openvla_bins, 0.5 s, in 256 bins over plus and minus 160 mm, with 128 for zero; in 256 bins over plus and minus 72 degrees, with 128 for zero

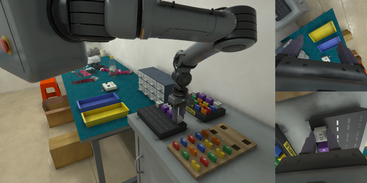R 196 125 843, 3 90 44, -89 22 -39, 32. L -248 -266 874, 3 90 44, -97 -7 23, 94. Base. Camera 550, -3 -90 -44

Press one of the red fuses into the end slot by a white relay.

128 124 125 128 128 128 108 128 128 128 128 128 128 255 128 128 128
